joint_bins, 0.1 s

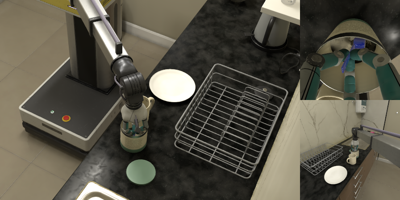R joints -52 200 202 4 -89 134, 563 671 76, -4 5 -100, 12 -99 -5, 0, tips 0 -9 146, 7 4 145, -7 3 145. Torso joints 691. Camera 1470 1120 1344, -62 -27 -73, -46 88 6

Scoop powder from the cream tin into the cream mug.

130 128 128 136 128 126 0 128 128 128 128 128 128 128 128 128 128
